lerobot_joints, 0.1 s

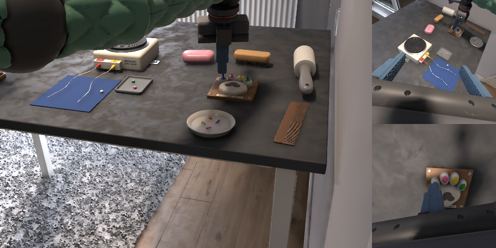R joints 79 -15 -76 23 -108 82 -30, 995 220 51, 3 8 -100, 92 -39 0, 0. L joints 39 100 -44 139 48 -37 -130, 605 438 270, 81 -16 -56, -25 -97 -8, 110. Torso joints 600. Camera 569 -604 444, 32 80 -51, 92 -39 -4
{"right_j1.pos": 78.6, "right_j2.pos": -15.4, "right_j3.pos": -75.5, "right_j4.pos": 22.6, "right_j5.pos": -108.0, "right_j6.pos": 82.5, "right_j7.pos": -29.8, "right_grip.pos": 0, "left_j1.pos": 38.7, "left_j2.pos": 100.2, "left_j3.pos": -44.1, "left_j4.pos": 138.8, "left_j5.pos": 47.7, "left_j6.pos": -37.4, "left_j7.pos": -129.5, "left_grip.pos": 100, "t1.pos": 599.7}

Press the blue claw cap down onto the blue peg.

{"right_j1.pos": 78.3, "right_j2.pos": -14.7, "right_j3.pos": -75.6, "right_j4.pos": 23.8, "right_j5.pos": -108.1, "right_j6.pos": 82.5, "right_j7.pos": -29.4, "right_grip.pos": 0, "left_j1.pos": 38.7, "left_j2.pos": 100.1, "left_j3.pos": -44.1, "left_j4.pos": 138.8, "left_j5.pos": 47.7, "left_j6.pos": -37.4, "left_j7.pos": -129.5, "left_grip.pos": 100, "t1.pos": 599.6}
